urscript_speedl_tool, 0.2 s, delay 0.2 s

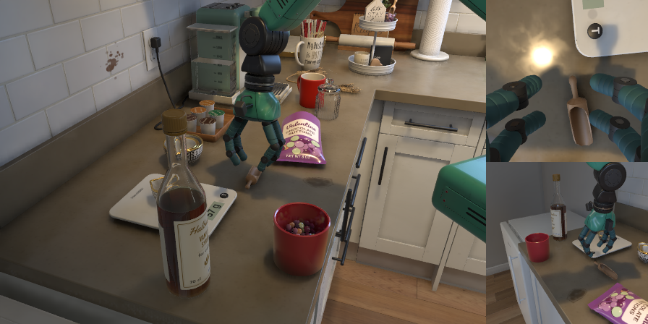R 20 430 766, -8 98 -18, -91 1 42, 40, tips 18 -29 147, 18 28 146, -18 28 146, -18 -28 146. Camera 1419, 0 49 87, 100 0 0

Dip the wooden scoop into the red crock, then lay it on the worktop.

speedl(in_tool([-0.009, 0.007, 0.006, 0.02, 0.04, -0.12]), a=5)
rq_move(173)
set_thumb([0.000, 0.000, 0.000])
set_index([0.000, 0.000, 0.000])
set_middle([0.000, 0.000, 0.000])
set_ring([0.000, 0.000, 0.000])
